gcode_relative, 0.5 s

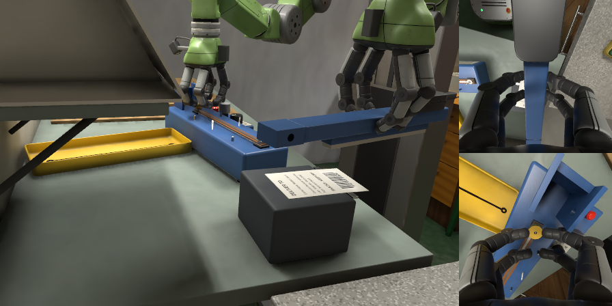R 515 -21 77, -1 3 -100, -87 -50 0, 17, tips 19 -16 130, 18 17 130, -18 13 129, -18 -13 129. L 483 396 160, 0 0 -100, 1 100 0, 29, tips 18 22 146, 18 -23 146, -18 -23 146, -18 22 146. Base. Camera 926 731 292, -50 -79 -35, -85 52 5

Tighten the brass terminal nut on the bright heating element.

T1 G91 G1 X17.7 Y1.1 Z0.0 A0.0 B0.2 C-57.9 S12.4
T1 M100 (thumb) 0.0 -1.9 1.0
T1 M100 (index) 0.0 2.7 1.1
T1 M100 (middle) 0.0 -0.5 -1.1
T1 M100 (ring) 0.0 0.5 -1.1
T2 G91 G1 X0.0 Y0.0 Z0.0 A0.0 B0.0 C0.0 S14.2
